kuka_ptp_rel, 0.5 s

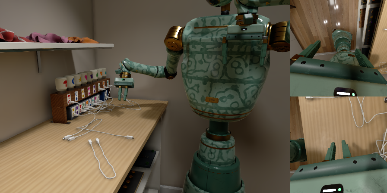R joints -43 21 63 121 109 -103 -22, 171 -510 112, 47 20 -86, 39 -92 0, 21. L joints 117 42 -87 133 -101 112 -125, 294 141 358, 0 0 -100, 0 -100 0, 110. Torso joints 406. Base. Camera 1132 300 412, -81 -55 -22, -56 83 0

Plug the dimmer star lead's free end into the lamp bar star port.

R: PTP_REL {A1 8.45, A2 7.55, A3 -17.55, A4 2.26, A5 -3.20, A6 -2.04, A7 -1.39}
L: PTP_REL {A1 -0.19, A2 0.03, A3 -0.11, A4 0.13, A5 -0.14, A6 -0.16, A7 0.14}
SET_torso({t1 1.4})
